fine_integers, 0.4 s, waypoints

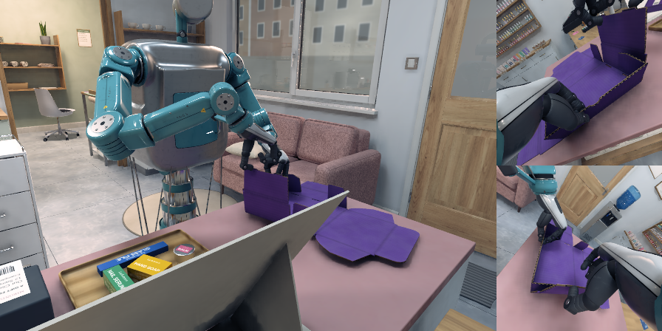R 512 -104 949, 3 0 -100, 44 90 1, 25, tips 17 19 108, 16 74 108, 6 43 74. L 449 43 854, 2 -21 -98, -100 -2 -2, 0, tips 16 -38 124, 21 -49 125, 6 -51 124. Base. Camera 1011 -741 1223, -62 72 -31, 76 65 2
51186,-10404,94942,7052,30289,110,2497,1700,1887,10753,1636,7428,10750,649,4341,7375,44938,4252,85374,21348,-21005,2500,0,1577,-3804,12398,2112,-4947,12508,633,-5054,12375,0,0,0

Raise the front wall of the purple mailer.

57261,-10947,94996,2487,27997,1077,2305,1718,2047,10576,1632,7433,10747,650,4369,7348,44294,4171,84251,21514,-21420,3051,0,2069,-7810,10098,1824,-2209,10835,509,-3999,11820,-6,-5,-2
